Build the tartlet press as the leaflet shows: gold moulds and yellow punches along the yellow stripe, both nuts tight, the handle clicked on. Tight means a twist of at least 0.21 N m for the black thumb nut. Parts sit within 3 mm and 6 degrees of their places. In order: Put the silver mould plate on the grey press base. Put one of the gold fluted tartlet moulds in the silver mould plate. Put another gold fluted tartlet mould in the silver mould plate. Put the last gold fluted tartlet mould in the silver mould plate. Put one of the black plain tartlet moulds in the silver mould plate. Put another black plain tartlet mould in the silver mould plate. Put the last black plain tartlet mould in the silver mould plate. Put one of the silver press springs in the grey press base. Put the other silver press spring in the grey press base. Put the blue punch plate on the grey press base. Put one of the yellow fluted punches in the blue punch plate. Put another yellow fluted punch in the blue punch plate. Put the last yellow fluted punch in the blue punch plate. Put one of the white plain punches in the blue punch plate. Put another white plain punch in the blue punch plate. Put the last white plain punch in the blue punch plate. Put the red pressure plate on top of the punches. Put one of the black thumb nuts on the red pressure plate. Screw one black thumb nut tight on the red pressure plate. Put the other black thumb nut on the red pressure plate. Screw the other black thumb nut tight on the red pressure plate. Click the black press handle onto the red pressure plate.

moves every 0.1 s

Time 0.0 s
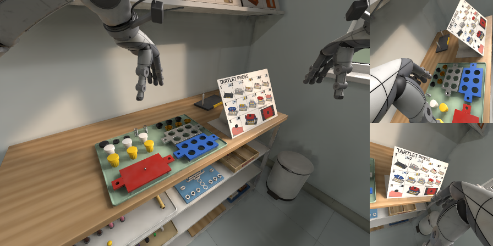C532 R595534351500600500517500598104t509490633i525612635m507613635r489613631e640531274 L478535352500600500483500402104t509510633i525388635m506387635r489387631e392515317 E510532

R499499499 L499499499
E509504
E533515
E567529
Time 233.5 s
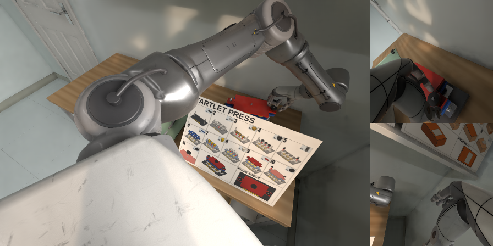C553 R615528290500600500585500553104t509490633i525612635m507613635r489613631e624503200 L607633374501600500579499438019t515474634i517424635m507453580r489457571e547540350 E558553

L498500498500461501500t501496500i500504500
L498499497500482501500t501496500i500504500
L497499499501511501500t500499500i500501500
L498498500501536500500t500492498i500508498m500500499r500500499
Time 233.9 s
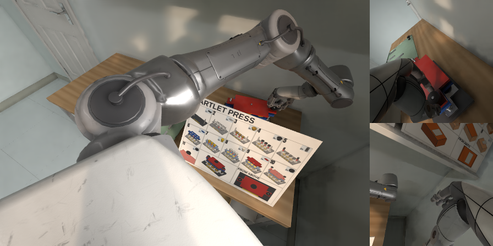C553 R615528290500600500585500553104t509490633i525612635m507613635r489613631e624503200 L607633373500600500585500447014t515470634i517427635m507453580r489457571e551545345 E558553

L498498500500550500500t501483495i502518495m500500496r500500497e480472520
L498499499500553500500t502475492i503525492
L498499499500554500500t502476492i504523492m500500497r500500497
L498499499500554499500t502475492m500500497r500500497e469481524
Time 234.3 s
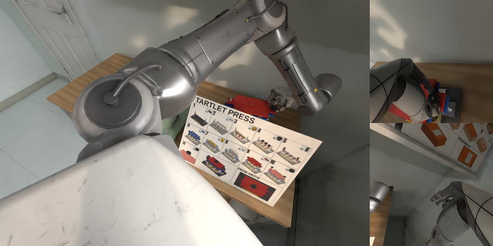C553 R615528290500600500585500553104t509490633i525612635m507613635r489613631e624503200 L607633374499600501524501403011t515469634i517430635m507453576r489457568e541533355 E558553

L498499499499554499500t502478493i504521493m500500497r500500497
L499499499499554500500t502479494i502519494m500500497r500500497
L499499499499554500500t501480494i501518494m500500497r500499497e456506530
L499499499499554499500t501481494i501517494m500500497r500499497
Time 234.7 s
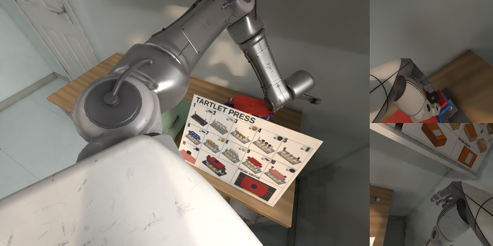C553 R615527290500600500585500553104t509490633i525612635m507613635r489613631e624503200 L607633373499600500449500414011t515469634i516429635m507453571r489456563e526529366 E558553

L499499500499554498500t501483495i502516495m500500497r500499497e461504521
L498499500499554499500t501485496i503515496m500499497r500499498
L499499500499554499500t501485496i502514496
L499499499499554499500t501485496r500498499
